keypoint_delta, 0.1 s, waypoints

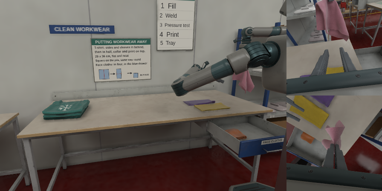R 831 123 1470, 1 100 0, 80 -1 60, 4. L 639 250 1439, 89 40 19, 21 0 -98, 37. Base. Camera 1285, 0 24 97, 100 2 0

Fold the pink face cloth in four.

R500500500497500498504500503 L499500500501500500500500500 B500500500
